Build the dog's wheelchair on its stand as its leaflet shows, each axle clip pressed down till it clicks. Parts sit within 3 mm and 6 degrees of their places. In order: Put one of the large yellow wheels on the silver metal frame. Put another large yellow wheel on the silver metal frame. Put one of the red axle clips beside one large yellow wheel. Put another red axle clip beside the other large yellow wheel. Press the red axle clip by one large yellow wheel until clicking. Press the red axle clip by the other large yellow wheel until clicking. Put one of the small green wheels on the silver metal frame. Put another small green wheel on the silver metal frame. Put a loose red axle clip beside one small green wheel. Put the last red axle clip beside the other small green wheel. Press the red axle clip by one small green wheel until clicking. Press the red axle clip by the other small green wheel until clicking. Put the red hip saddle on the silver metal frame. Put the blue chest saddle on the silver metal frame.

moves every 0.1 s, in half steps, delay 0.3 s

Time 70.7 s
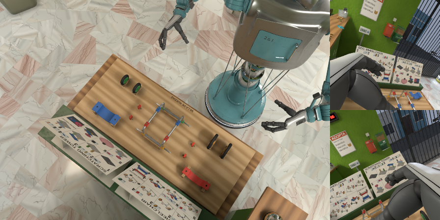C571 R515842448525540412404497471096t515488623i521606624m504606625e575849546 L615822355424541550553497585096t515512623i521394624m504394625e700851392

hold
B501496496
B503486487
B505472475
B507460464
B509450455
B510443449
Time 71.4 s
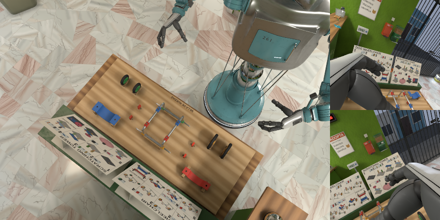C571 R512841452523540411404497474096t515488623i521606624m504606625e574849547 L609822356425541552556498583096t515512623i521394624m504394625e696851391

B510441446
B509442447
B508446451
B508454457
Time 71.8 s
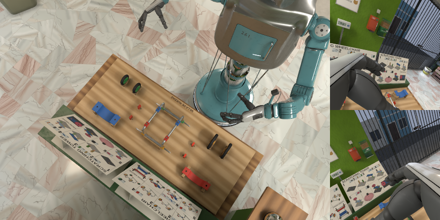C571 R486842474510540409401497488096t515488623i521606624m504606625e563849559 L568822365433541562567497574096t515512623i521394624m504394625e664851388

B506464467
B504477479
B502490491
hold
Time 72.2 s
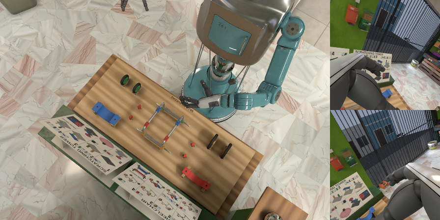C571 R464842501497540408400498502096t515488623i521606624m504606625e552849574 L530822382443541571577497564096t515512623i521394624m504394625e626851390

hold
hold
hold
hold
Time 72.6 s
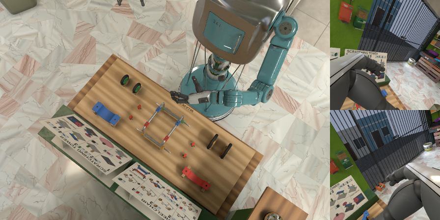C571 R461842506495540409400497504096t515488623i521606624m504606625e550849578 L524822385444541572579497562096t515512623i521394624m504394625e616851392

hold
hold
Lt500501500i500499500
Lt500506498i500493497m500496498
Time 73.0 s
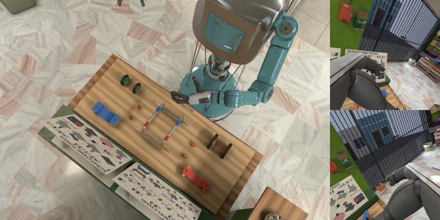C571 R461842506495540409400497505096t515488623i521606624m504606625e550849578 L524822385444541572578497562096t515512623i521394624m504394625e617851392

Lt500514493i500485492m500489494
Lt502519488i500481488m500483489
Lt503518486i500482486m500484487
Lt500511489i500488489m500490491
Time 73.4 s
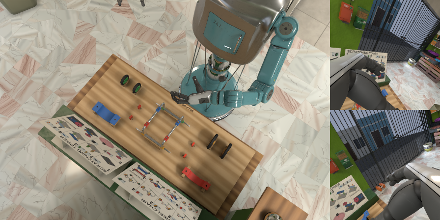C571 R461842506495540409400497505096t515488623i521606624m504606625e550849578 L524822385444541572578497562096t515515622i521392623m504392624e617851392

Lt500506494i500493493m500492493
Lt498502498
Lt499501499
Rt500499500i500501500
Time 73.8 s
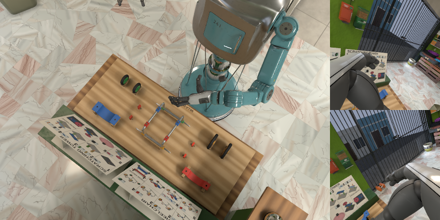C571 R461842506495540409400497505096t515488623i521606624m504606625e550849578 L524822385444541572578497562096t517535608i521372609m504374611e617851392

Rt500494498i500507497m500504498 Lm500499500
Rt500486493i500516491m500512493
Rt500481487i500520487m500519487
Rt502482486i500518486m500519486
Rt501489489i500513488m500513489
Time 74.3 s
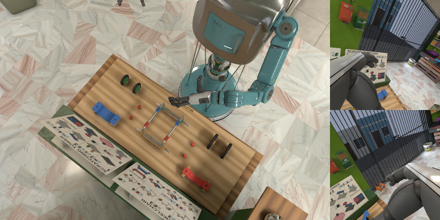C571 R461842506495540409400497505096t515486623i521606624m504607625e550849578 L524822385444541572578497562096t516536606i521370607m504370608e617851392

Rt498495495i500506494
Rt499498498i500502497m500502498
hold
R500504497498500499500t500504505i500493506m500495505 L501502498t500495505i500506505m500506505
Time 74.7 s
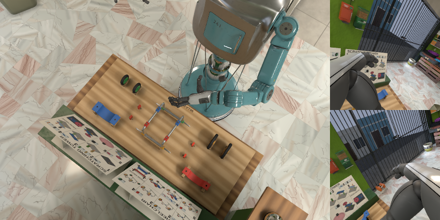C571 R461842506495540409400497505096t516466608i521628610m504628610e550849578 L524822385444541572578497562096t516536606i521370607m504369608e617851392

R498512489495500494500t500510509i500488510m500490509 L506504495498500499500t500489509i500512509m500511509
R493526475488500489500t500512509i500488510m500488510 L517506487497498498500t500489509i500513510m500512510
R490544460483498483500t500510507i500487509m500487509 L527510480496496499500t500491507i500513509m500512509
R490556443479498477500t500507504i500494504m500494504 L535514476494496498500t500494504i500505504m500506504
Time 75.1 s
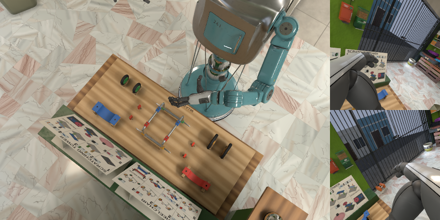C571 R461842506495540408400498505096t515465608i521628608m504629609e550849578 L524822385444541572578497562096t515536607i521371608m504371609e617851392

R493562428476496472500i500494503m500494503 L540516472495496496500t500495502i500506503m500506503
R496562418476494472500t500504501m500496502 L541518471494496495500t500496502m500504502
R501556411479492472500t500503501i500499500m500499500 L539516471492496497500t500497502i500502501m500501500
R507546406481490476500t500503501i500493503m500495502 L537516473494496498500t500497501i500507503m500505501
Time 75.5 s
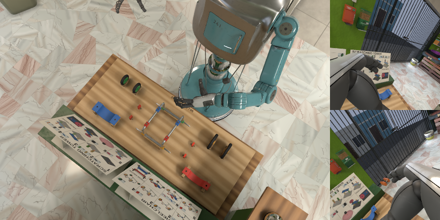C571 R460850497500529404401510503096t515478618i521614620m504615620e547855574 L529824381443544570577499564096t515523617i521386620m504385621e621852391

R514540401484488478500t500494497i500500501m500499501 L536516475495496496500t500505497i500499500m500501501
R518532399485486479500t500501501i500501500m500500501 L533514475495496496500t500499501i500499500
R523526398487484480500t500514504i500493502m500496501 L532514477494498498500t500486504i500505501m500502500
R526520397490484483500t500499499i500501499m500501499 L532514477494498498500t500500499i500499500m500499500
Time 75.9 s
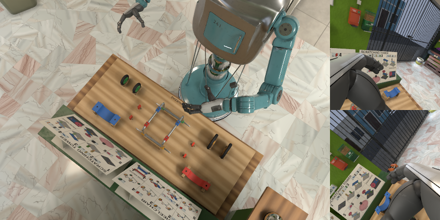C571 R460861479510512401404529494096t515482619i521610621m504612622e540864564 L537828375442549566575500566096t515518620i521390621m504388622e628853390

R530514398491482486500t500501501i500501500m500501500 L531514478495496496500t500498500i500499500m501500500
R535506399492482487500t500495499i500505499 L531514478495496496500t500505499i500496499m500498500
R538502401494482488500i500502499m500501500 L530512480494496498500
R542498402493482490500 L528512479495498496500
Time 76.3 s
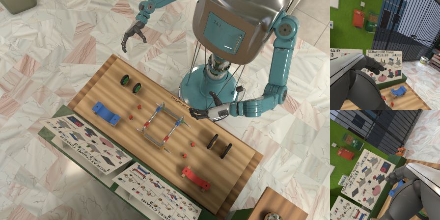C571 R466866454523499403412542478096t515485620i521607623m504610623e532873549 L545831369442553562573501568096t516515621i521391622m504390623e636854390

R544494403494480491500 L527512480495498496500
R547490406496480495500 L527512480495496496500
R551488411498480496500 L527512480494496498500
R554484413498480496500e472502444 L529512481
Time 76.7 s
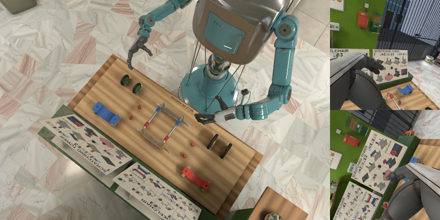C571 R475866433536491407419547464096t515483621i521610621m504611623e527877536 L551834365442556559572502570096t515517621i521389622m504389623e641853390

R559482414500480497500e468498446 L530512480497498498500
R560480415498480499500e474498441 L527512480495496496500
R565478419500478500500e466494445 L527514480495496496500
R568476421500478503500e467490443 L528512479494498498500
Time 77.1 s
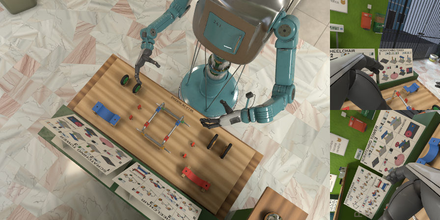C571 R485864417547488413426549453096t515483621i521611621m504611623e523878526 L556836361441559555570503571096t515517621i521389622m504389623e644854391

R570474425502478504500e468486442 L528512479496498499500
R574474430502478507500e470484440 L529512481497496498500
R577476433504478508500e467480441 L530514480495496496500
R580476435504478511500e465474439 L530512480494496498500
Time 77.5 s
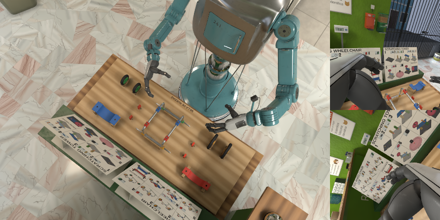C571 R501859397562488423436548441096t515483621i521611621m504611623e515876511 L563839356441562552569505573096t515517621i521389622m504389623e649853391

R581476438505478514500e462466437 L531512478494496498500
R583478442505480516500e463462435 L532514477495496496500
R588478445506480519500e471460431 L533516475495498496500
R591482448508480523500e471452429 L536516475494498498500
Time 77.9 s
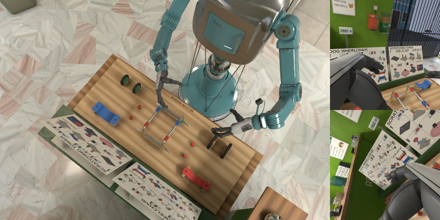C571 R516854385573493432442546433096t515483621i521611621m504611623e510872501 L568842352441565548567506574096t515517621i521389622m504389623e652853392

R591484450508478526500e470442426 L537516473492496497500
R589490457508480533500e487442423 L540518472494494495500
R588496458509482539500e513450422 L543518469494494495500
R584502460508484543500e527452423 L547520467491494496500
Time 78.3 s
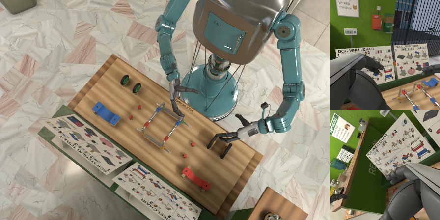C571 R537850372583509445447541426096t515483621i521611621m504611623e502860483 L577846346441568544565508575096t515517621i521389622m504389623e658853393

R573508462508486550500 L549520464491494496500
R556510464505490554500 L549522464491496496500
R537512467504494555500e520442443 L548520466492496497500
R520514470501498553500e507432450 L544520470494494495500
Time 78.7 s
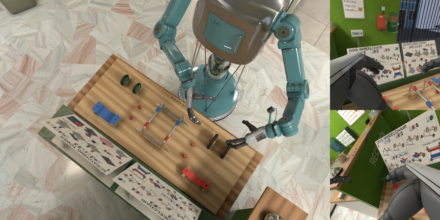C571 R556851364583536458447530421096t515483621i521611621m504611623e506850467 L586850339442572537562510578096t515517621i521389622m504389623e662852395

R506512475500500547500e498430459 L536518475494494495500
R499510482500500537500e498440469 L528514479
R497506488499500524500e500458480 L518508486496498499500
R498502493499500512500e502478491 L510502493
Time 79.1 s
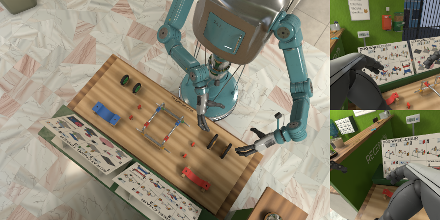C571 R562855357564566462442510419096t515483621i521611621m504611623e508837456 L596854332443576531560513579096t515517621i521389622m504389623e665851395

R498500499499500504500
hold
L500502500
hold
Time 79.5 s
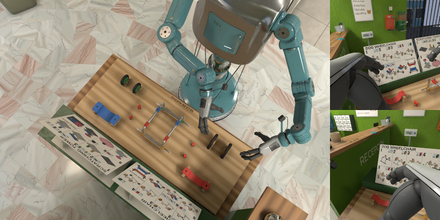C571 R561856355553575461441500419096t515483621i521611621m504611623e508831454 L599856329443577528559514580096t515517621i521389622m504389623e666851396

hold
R500500500
R500502500 L499502502
R500508500e507520500 L500508500e498510499
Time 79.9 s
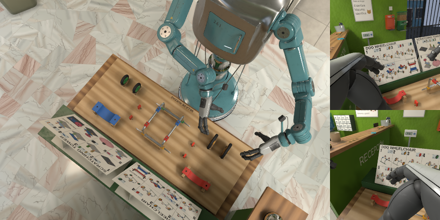C571 R561856355553575461441500419096t515483621i521611621m504611623e508831454 L599856329443577528559514580096t515517621i521389622m504389623e666850396

R500518500e512542501 L500518500e500518497
R501528498e513556502 L498526499e500528497
R501536498e514560501 L498534499e502534497
R500544500e513566502 L500542500e501540498
R500552500e515570503 L500552500501500498500e502544501
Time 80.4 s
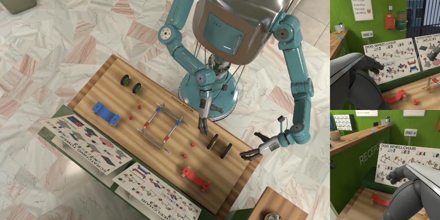C571 R561859355553575461441500419096t515483621i521611621m504611623e509835454 L599859329443577529559514580096t515517621i521389622m504389623e666852396

R500548500e512566501 L500550500e503544500
R500546500e510562500 L500546500e503544500
R500544500e508558499 L501542498e503542500
R500542500e508556499 L500542500e501542498
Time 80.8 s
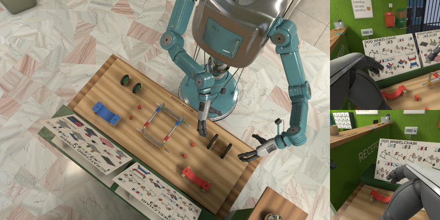C571 R561869355553575461441500419096t515483621i521611621m504611623e512849455 L599868329443577529559513580096t515517621i521389622m504389623e666861396

R500540500e507554498 L500540500e502542497
R500542500e505554496 L500540500e502542497
R500542500e505554496 L500540500e502542497
R500544500e507554498 L500544500e503542500
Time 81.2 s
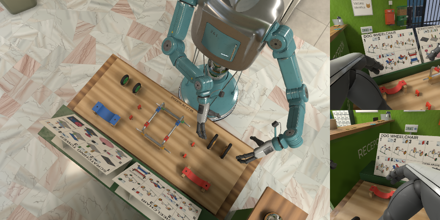C571 R561879355553575461441500419096t515483621i521611621m504611623e514864455 L599879329443577529559513580096t515517621i521389622m504389623e667872395

R500538500e505550496 L500540500e502540497
R500540500501500498500e505552496 L500540500e502540497
R500540500e506554495 L500540500e502542497
R501544498e508556496 L498544499e501544498
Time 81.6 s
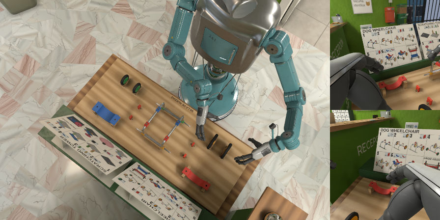C571 R561887355553575461441500419096t515483621i521611621m504611623e515873455 L599886329443577529559513580096t515517621i521389622m504389623e667879395

R501542498e505554496 L500542500e502542497
R500540500e505554496 L500540500e502542497
R499540502e505556496 L500540500e502542497
R500542500e507556498 L500542500e501544498
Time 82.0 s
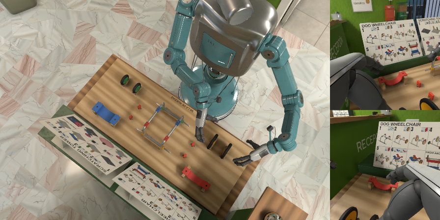C571 R561896355554575462441501419096t515483621i521611621m504611623e516884454 L599895329443577529559513580096t515517621i521389622m504389623e668888395

R500544500e508556496 L500544500e501544498
R500542500e508556496 L500542500e502542497
R500542500e508556496 L500542500e504542498
R500542500e508556496 L500542500e504542498
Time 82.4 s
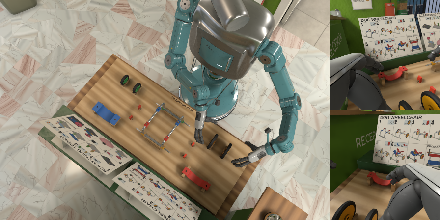C571 R561904355554575462441501419096t515483621i521611621m504611623e517896453 L599904329443577529559513580096t515517621i521389622m504389623e668897394

R500542500e511556496 L500542500e501544498
R502540501e512556497 L500540500e502542497
R502538501e515556496 L500538500e502542497
R500536500499500502500e515554493 L502534501e504540498
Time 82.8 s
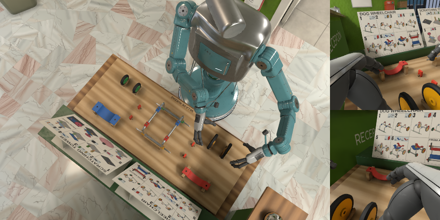C571 R561913355553575462441501419096t515483621i521611621m504611623e519908453 L599913329443577529559513580096t515517621i521389622m504389623e669906394

R500528500e516552492 L502528501e504538495
R502518501e519538494 L500518500e504526495
Re518520499 Le504512498
L502500501499500502500
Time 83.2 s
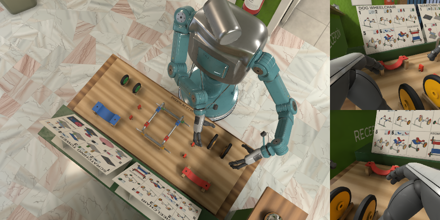C571 R561921355553575461441500419096t515483621i521611621m504611623e522920452 L599921329443577529559513580096t515517621i521389622m504389623e669915394

hold
hold
hold
hold
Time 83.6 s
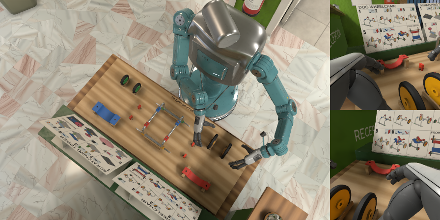C571 R561922355553575461441500419096t515483621i521611621m504611623e525925451 L599922329443577528559514580096t515517621i521389622m504389623e670918393

R503506500 L496506505
R507512500e492500501 L493512510
R513520500e483498500 L488520516
R516526499e478496499 L482526521501498498500
R520532497500498500500e482494497 L478532523
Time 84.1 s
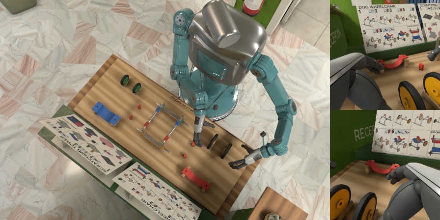C571 R561923355553575461441500419096t515483621i521611621m504611623e525925452 L599922330443577528559514580096t515517621i521389622m504389623e670918394

R522534494e484492495 L478534523
R522534491e487490490 L477534518
R520530487e490488487 L478532513
R517526487e496488489 L480528510
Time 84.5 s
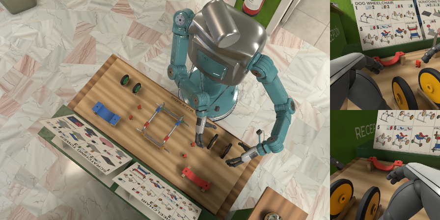C571 R564928355553575461441500419096t515483621i521611621m504611623e521925451 L596927334443577528558513580096t515517621i521389622m504389623e670921397

R513520490e497490490 L483524510
R509514494e498490493 L488516506
R505508496e495492494 L492510504
R504504498e496494495
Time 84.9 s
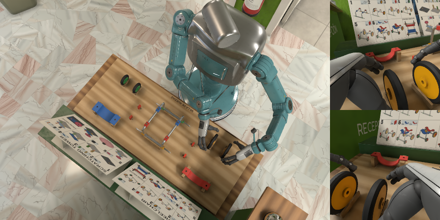C571 R568934352553576462441500419096t515483621i521611621m504611623e519922449 L591934337443577528558513580096t515517621i521389622m504389623e668925400

hold
hold
Rt500504502i500498502m500497502 Lt500496502i500505503m500503502
Rt500509504i500493504m500492503 Lt500491504i500510504m500509503
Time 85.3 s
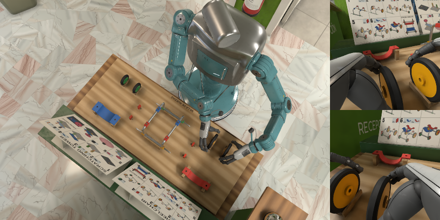C571 R570936352553575462441500419096t515483621i521611621m504611623e518921448 L589936338443577528558514580096t515517621i521389622m504389623e667926401

Rt500512504i500487504m500488503 Lt500488503i500513503m500513502
Rt500512502i500486502m500488501 Lt500489502i500510502m500512501
Rt500498499i500502499m500488500 L500502500t500503499i500495499m500512500
Rt500503501i500496502m500499500 Lt500498501i500504502m500501501
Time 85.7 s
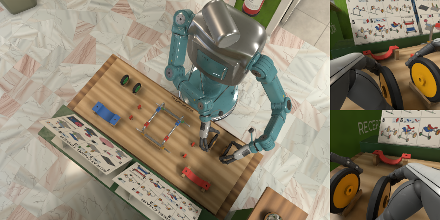C571 R570936351553575462441500419096t515488623i521607624m504606625e518921448 L589936338443577528558514580096t515512623i521396625m504394625e667926401

Rt501516504i500489503m500498501 Lt500485504i500514503m500503501
Rt501530505i499479504m500495501 Lt500471504i499523503m500506501
Rt500531504i499479503m500492501 Lt500468504m500508500
Rt500534504i499477502m500488500
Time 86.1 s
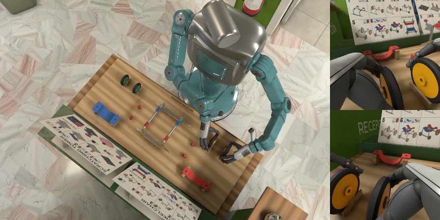C571 R570936351553575462441500419096t515488623i521602625m504601625e518921448 L589936338443577528558514580096t516512623i521397625m504400625e667926401

Lt500472503i499519502m500510500
Rt500532504 Li499520503
hold
hold
R500494500 L500498500
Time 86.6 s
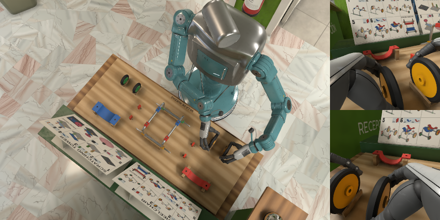C571 R570936352553575462441500419095t515490624i521600625m504601626e518921448 L589936338443577528558513580094t516508624i521399625m504399625e667926401

R500484500e490486490 L500496500
R500466500e479472482 L500490500
R496450502e471462476 L500482500
R488434506e459452475 L500478500
R478426513e447442478 L498474499
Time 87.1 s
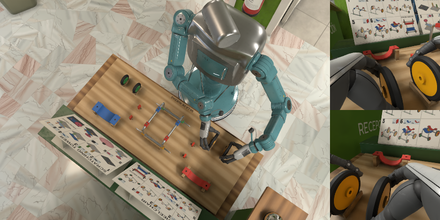C571 R570934352553576462441500419095t515490624i521600625m504601626e517920447 L589936338443577528558513580094t515508624i521399625m504399625e667926401

R462420521e429430482 L496470499
R451418529e416418490 L491468498
R442416532e413412500 L484470498
R438416534e424426511 L477472498
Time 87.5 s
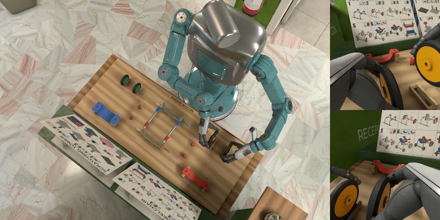C571 R565918354553575461441500419095t515490624i521600625m504601626e505906442 L589930338443577528558514580094t515508624i521399625m504399625e668924399

R431422536e435450521 L468476496
R427430535 L462480494
R416440533 L453484493
R409450532 L446486492
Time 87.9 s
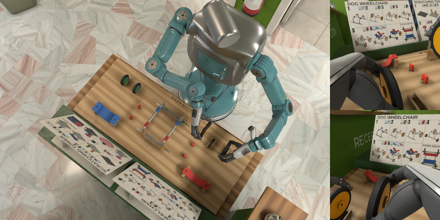C571 R553901361553575461441500419095t515490624i521600625m504601626e488892444 L584924337443577528558513580094t515508624i521399625m504399625e666922394

R403460533 L442488492
R402468532 L440490493
R401476534 L440490493
R399482535 L439492492
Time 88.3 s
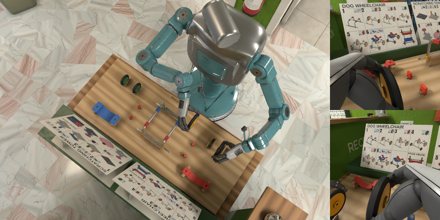C571 R536891368553575462441500419095t515490624i521600625m504601626e479888450 L575921336443577528558513580094t515508624i521399625m504399625e662921389

R399490540 L440494490
R400496541 L440496490
R400500541 L442498492
R400504538 L442500492
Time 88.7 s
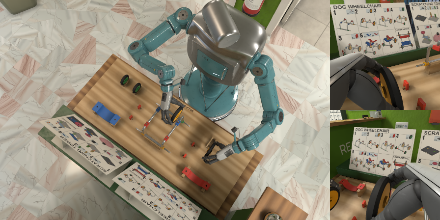C571 R515886375553575462441500419095t515490624i521600625m504601626e468888463 L562920334443577528558513580094t515508624i521399625m504399625e652921383

R399512532 L441504489
R401524526 L441508489
R403536518 L441512489
R404546509 L441514489
